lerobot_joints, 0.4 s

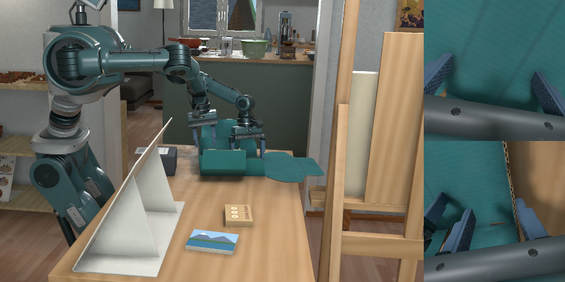R joints 94 -4 -119 79 -89 62 -7, 455 68 74, 14 -1 -99, -99 0 -14, 55. L joints 75 3 -102 30 101 -63 -50, 620 72 17, 7 -17 -98, -97 -26 -2, 109. Torso joints 410. Base. Camera 414 -1687 590, 4 96 -28, 100 -3 2
{"right_j1.pos": 93.5, "right_j2.pos": -3.8, "right_j3.pos": -118.6, "right_j4.pos": 78.8, "right_j5.pos": -89.0, "right_j6.pos": 61.7, "right_j7.pos": -6.6, "right_grip.pos": 50, "left_j1.pos": 74.8, "left_j2.pos": 2.9, "left_j3.pos": -101.9, "left_j4.pos": 30.3, "left_j5.pos": 100.8, "left_j6.pos": -62.8, "left_j7.pos": -49.6, "left_grip.pos": 99, "t1.pos": 409.9, "forward.pos": 0.0, "left.pos": 0.0, "turn_left.pos": 0.0}

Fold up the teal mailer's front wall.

{"right_j1.pos": 92.0, "right_j2.pos": 2.5, "right_j3.pos": -119.6, "right_j4.pos": 82.1, "right_j5.pos": -88.5, "right_j6.pos": 60.4, "right_j7.pos": -10.7, "right_grip.pos": 29, "left_j1.pos": 73.8, "left_j2.pos": 2.6, "left_j3.pos": -102.8, "left_j4.pos": 30.5, "left_j5.pos": 99.7, "left_j6.pos": -60.7, "left_j7.pos": -48.9, "left_grip.pos": 100, "t1.pos": 409.2, "forward.pos": 0.0, "left.pos": 0.0, "turn_left.pos": 0.0}
